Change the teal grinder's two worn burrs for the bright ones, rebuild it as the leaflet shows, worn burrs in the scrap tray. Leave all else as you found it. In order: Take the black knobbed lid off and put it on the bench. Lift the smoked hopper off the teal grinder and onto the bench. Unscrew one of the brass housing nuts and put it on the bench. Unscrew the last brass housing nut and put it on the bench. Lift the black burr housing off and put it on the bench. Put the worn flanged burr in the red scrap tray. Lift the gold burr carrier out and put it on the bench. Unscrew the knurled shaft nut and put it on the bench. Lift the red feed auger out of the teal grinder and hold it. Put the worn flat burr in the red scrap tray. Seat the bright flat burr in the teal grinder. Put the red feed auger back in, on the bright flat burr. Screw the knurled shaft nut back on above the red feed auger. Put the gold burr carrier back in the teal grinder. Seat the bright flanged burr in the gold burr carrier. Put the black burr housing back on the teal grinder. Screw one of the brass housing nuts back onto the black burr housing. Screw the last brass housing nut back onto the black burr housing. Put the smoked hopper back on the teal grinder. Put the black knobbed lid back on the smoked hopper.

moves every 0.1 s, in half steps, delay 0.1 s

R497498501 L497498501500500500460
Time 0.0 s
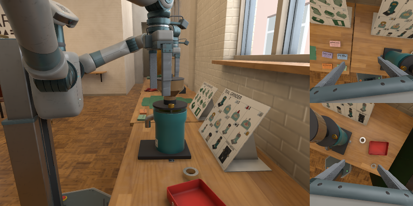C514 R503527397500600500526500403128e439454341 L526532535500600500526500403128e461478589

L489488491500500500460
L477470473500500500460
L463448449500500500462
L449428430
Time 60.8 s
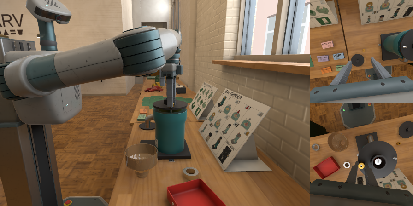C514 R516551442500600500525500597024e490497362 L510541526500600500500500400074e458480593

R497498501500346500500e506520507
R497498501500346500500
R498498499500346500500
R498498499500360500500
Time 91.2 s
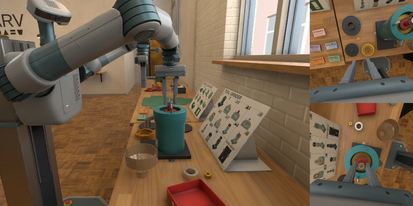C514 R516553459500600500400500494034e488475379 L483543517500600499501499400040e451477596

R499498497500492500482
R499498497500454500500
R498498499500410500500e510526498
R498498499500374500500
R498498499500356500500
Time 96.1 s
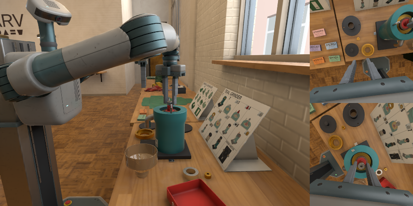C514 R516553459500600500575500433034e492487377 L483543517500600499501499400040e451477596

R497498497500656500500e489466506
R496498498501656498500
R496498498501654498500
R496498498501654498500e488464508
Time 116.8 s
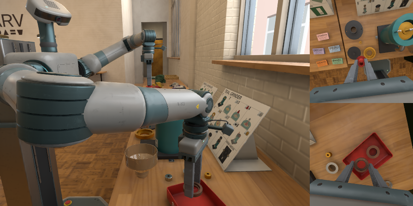C514 R527599372500600500450500413057e463518317 L491540520500600500500500400024e452477596

hold
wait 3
R499496502
R498496504
hold
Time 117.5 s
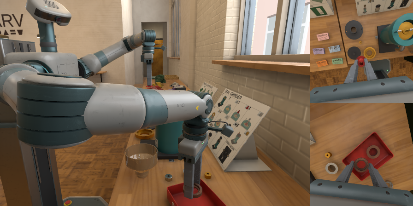C514 R527599372500600500450500413057e463518317 L491540520500600500500500400024e452477596

hold
hold
hold
R497512501
R500528500
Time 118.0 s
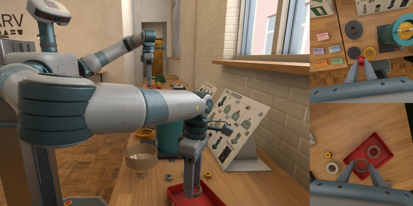C514 R527599373500600500450500413057e463518318 L491540520500600500500500400024e452477596

R498542499
R498548499
R498546499
R497542501
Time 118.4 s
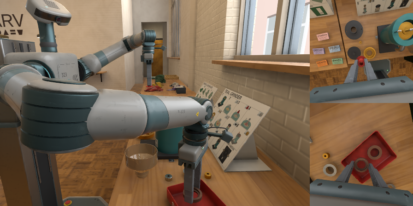C514 R527604373499600500450500413057e464520318 L491540520500600500500500400024e452477596

R497528501
R497516501499500497510
R499502502499500497509
hold
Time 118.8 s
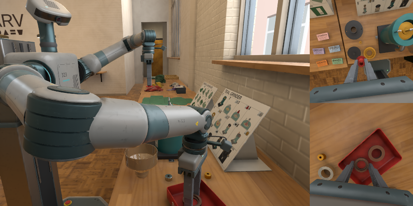C514 R527610373500600500450500413067e464523318 L491540520500600500500500400024e452477596

R498496499500500500500
R498492499
R498470499500494500500
R494444498500488500500e499468497
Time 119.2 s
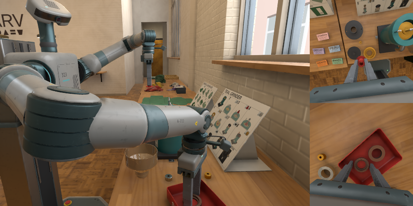C514 R527610373500600500450500413066e464523318 L491540520500600500500500400024e452477596

R471426487500482500500
R439422474500476500500
R408440461500470500500
R386460451500466500508
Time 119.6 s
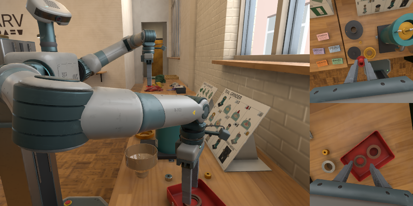C514 R524601371501600500457500410066e461518315 L491540521500600500500500400024e452477596

R375478446499464502500
R371490445501464503500
R369496444501464503500
R371502445501464503500
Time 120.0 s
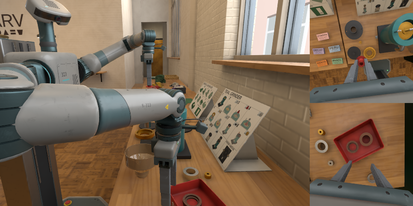C514 R506596363501600500475500403074e445517304 L491540520500600500500500400024e452477596

R379514448499468502500
R393526456499474502500
R424542470499478502500
R457550484499482502500e472510490
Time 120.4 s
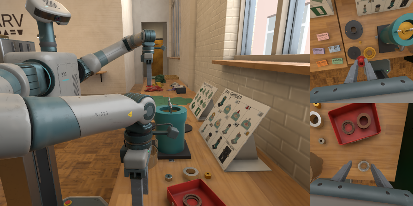C514 R488597355501600500492500400074e427518296 L491540520500600500500500400024e452477596

R481540494e494504498
R494524499
hold
hold
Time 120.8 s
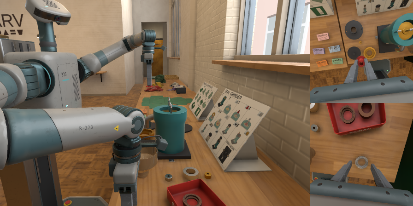C514 R482604353500600500500500400074e423519294 L491540520500600500500500400024e452477596

hold
hold
R500512500
R501526498
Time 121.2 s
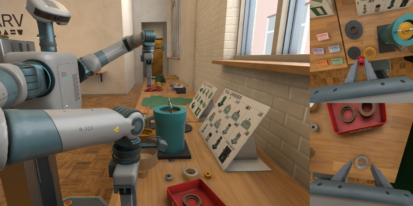C514 R482605353500600500500500400074e423519294 L491540520500600500500500400024e452477596

R501538498
R501538498
R500528500
R497514501500500500474
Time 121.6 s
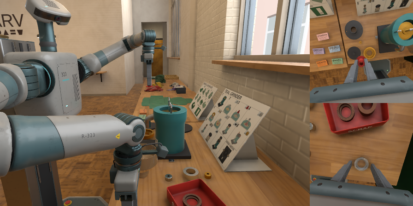C514 R483609353500600500500500400074e424521295 L491540520500600500500500400024e452477596

R497502501
hold
R499496502
hold
R499494502
R499486502
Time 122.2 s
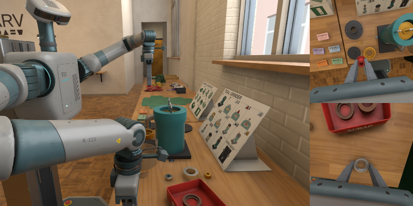C514 R483611353500600500500500400057e424521295 L491540520500600500500500400024e452477596

R497462501
R497430501
R498396504
R501368507
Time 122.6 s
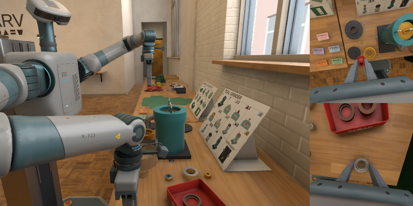C514 R483607353500600500500500400057e423520295 L491540520500600500500500400024e452477596

R504354517
R508350527500500500500e524454510
R511352541
R516356555
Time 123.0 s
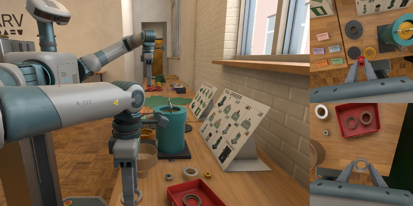C514 R483586354500600500500500400057e423515294 L491540520500600500501500400024e452477596

R518364571
R523374584
R527386599
R533398610e610430569
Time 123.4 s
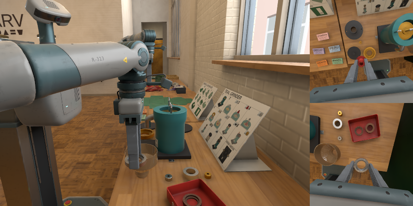C514 R486565364500600500500500400057e433507299 L491540520500600500500500400024e452477596

R535412622e612428578
R538424629
R539438637
R540448639
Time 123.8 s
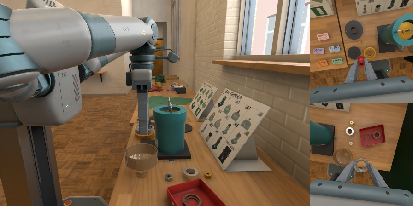C514 R492551382500600500500500400057e449496310 L491540520500600500500500400024e452477596

R541460644
R542468646
R542476646e592462624
R544484647e586468628
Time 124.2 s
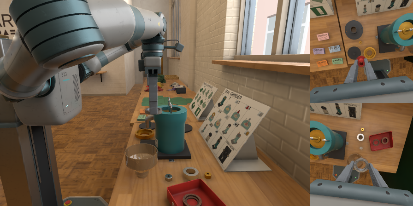C514 R499544403500600500500500400057e466489326 L491540521500600500500500400024e452477596

R544488647e579472632
R544494647e574480636
R544496647e566484639
R544500645
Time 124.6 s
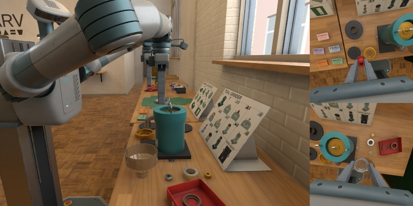C514 R506542426499600500500500400057e479483347 L491540521500600500500500400024e452477596

R544506645
R541516637
R532532609
R521550574
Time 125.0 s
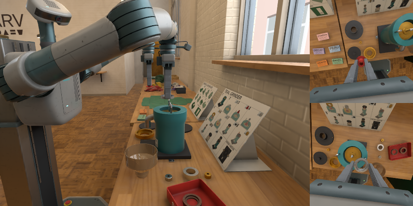C514 R513542449499600500500500400057e488482369 L491540521500600500500500400024e452477596

R512562538
R505566513
R501564503e511534505
R498558499
